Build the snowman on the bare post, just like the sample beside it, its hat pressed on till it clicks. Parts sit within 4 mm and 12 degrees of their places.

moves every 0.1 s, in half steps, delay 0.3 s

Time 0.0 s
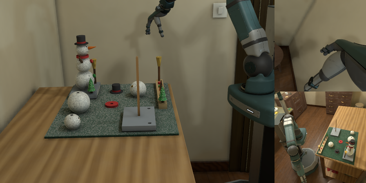C521 R520589708501600500438500579096t515488623i521606624m504606625e594526617

hold
B502500495
B506500481
B511500463
R500500502 B516499446
R502500502 B520499436
B521499432
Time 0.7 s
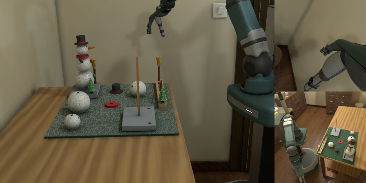C521 R522589711501600500441500581096t515488623i521606624m504606625e593526618

B520499435
B518499443
B514499458
B508500476
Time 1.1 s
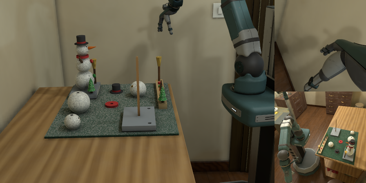C521 R537589727501600500456500590096t515488623i521606624m504606625e591526622

R500500498
R500500498
hold
hold
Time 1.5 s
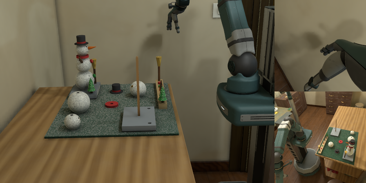C521 R548589735501600500466500594096t515488623i521606624m504606625e590526626

hold
hold
R478498455490512510500t500505501i500495501m500495500
R456498408478526520500
R445494382473532524500
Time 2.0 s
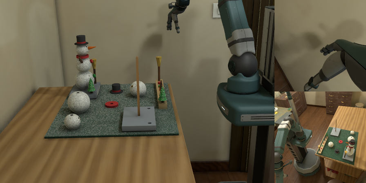C521 R547589735501600500466500594096t515488623i521606624m504606625e590526626

R444496384474532522500m500498500
R442502387472530519500
R438504385472528517500
R436504382473526515500
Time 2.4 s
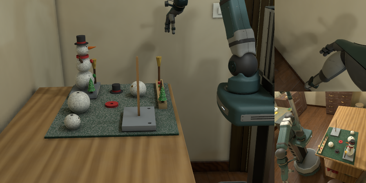C521 R540588719489599489479508597094t515493624i521601625m504602625e590522617

R434506384473524513500
R432506384474524509500
R432508384474522507500
R432508382477520506500
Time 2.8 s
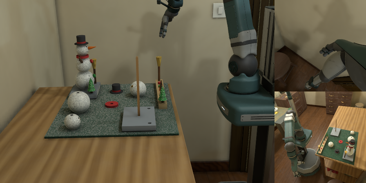C521 R528589696473593476497524597093t515493624i521601625m504601625e592519606

R430508381477516504500
R430508381479512502500
R430510381482508501500
R430510381484506499500
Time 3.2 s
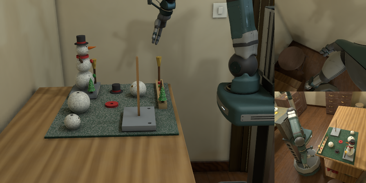C521 R515590673463586465510541591093t515493624i521601625m504601625e594518599

R428510381484504499500
R428510381486504497500
R429510379487504495500
R431510379487506494500
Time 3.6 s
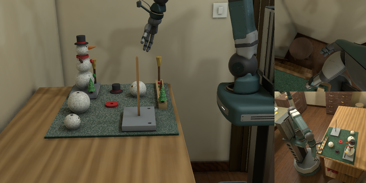C521 R502592649459581457516552584093t515493624i521601625m504601625e593517596

R429512379489506494500
R431512379489506494500
R431510379491506492500
R431510379491508492500
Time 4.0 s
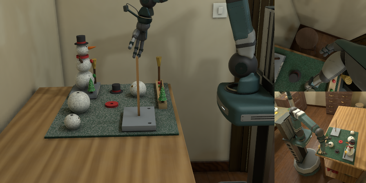C521 R489594626460578451521559578093t515493624i521601625m504601625e588518595

R431510379493510493500
R428510381494510491500
R426510385496512491500
R416512391496514491500
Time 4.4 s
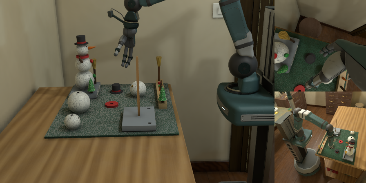C521 R476596602462576448528563572093t515493624i521601625m504601625e577521593

R411512396498516489500
R406514403500518490500
R410514412500518490500
R443508445
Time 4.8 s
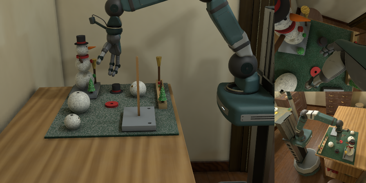C521 R461598579462577449539563567093t515493624i521601625m504601625e561528587

R478502478500504500500
R498496500
hold
hold
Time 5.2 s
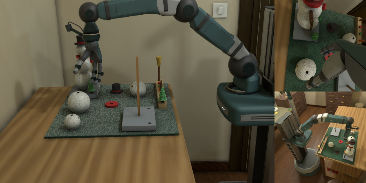C521 R444601562463580453551560562093t515493624i521601625m504601625e541544579

hold
R500498502
hold
R500500502
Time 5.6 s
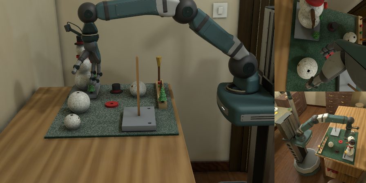C521 R444601562462580453551560562093t515493624i521601625m504601625e540544579

hold
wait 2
R494534491
R488568479500498500500
R482582474
